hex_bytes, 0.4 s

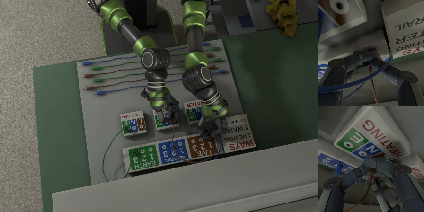R 85 933 229, 44 79 -43, 48 21 85, 0, tips 0 -8 143, 12 -3 141, -12 15 147. L 229 932 168, 4 78 -62, 95 -21 -21, 0, tips 0 6 142, 12 -1 143, -12 -14 147. Base. Camera 992, 4 96 28, 100 -4 0

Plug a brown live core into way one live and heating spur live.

7F6809799800800800F0A8007B98118008A382480082F7F87F97FA793800800800D9D80084580B8007AA80B8007C9804800800800
